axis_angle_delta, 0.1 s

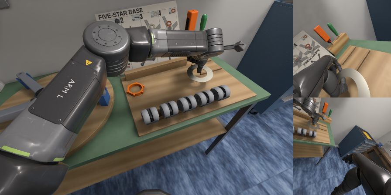R 328 -361 254, 0 0 -100, 100 0 0, 96, tips 15 -12 123, 21 106 124, 4 106 125, -13 107 122, -28 104 102. L 711 12 58, 13 0 -99, -96 -27 -13, 10, tips 17 -29 107, 18 -63 108, 6 -45 63, -10 -42 56, -22 -42 51. Base. Head 22 39. Camera 163 29 429, 60 29 -75, 36 -93 -7

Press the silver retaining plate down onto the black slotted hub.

right position: 0.0 -0.1 0.0; rotation: -0.75 -0.66 0.06 0.1
left position: 0.0 0.0 0.0; rotation: -0.25 0.97 0.00 0.1; gripper: 0.0; thumb: 0.2 -1.8 -0.9; index: 0.4 1.8 -1.0; middle: 0.0 0.1 0.1; ring: 0.0 0.0 0.0; little: 0.0 0.0 0.0
base: -0.4 0.0 0.9
